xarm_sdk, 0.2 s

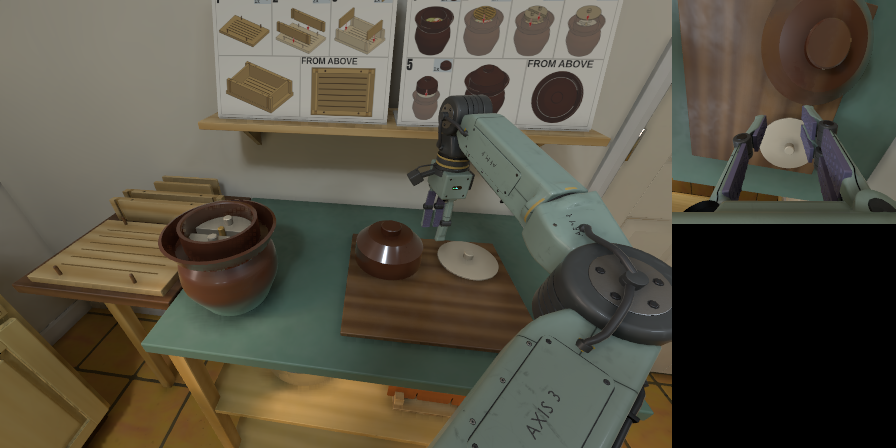R 704 -370 141, 0 1 -100, 99 -16 0, 44. Base. Camera 242 -21 515, 80 -19 -57, -24 -97 0
arm.set_servo_cartesian([704.3, -370.1, 140.7, -179.8, -0.4, 80.9])
arm.set_gripper_position(314)
base.move(0.0, 0.0, 0.0)

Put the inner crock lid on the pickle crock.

arm.set_servo_cartesian([703.5, -428.6, 119.7, -180.3, 0.1, 71.9])
base.move(-0.2, 0.2, 0.0)
